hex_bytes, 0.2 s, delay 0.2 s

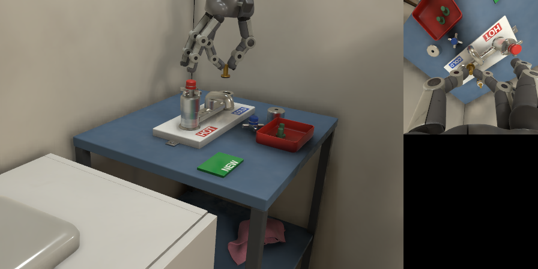R 68 205 968, 0 100 0, -96 0 -30, 7, tips 0 -16 175, 30 95 176, 0 14 177, -30 96 175. Base. Camera 369, 2 38 92, 100 -4 0

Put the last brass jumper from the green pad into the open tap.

70C78E903800800800FFF800800800800800800800800800800800800800800800
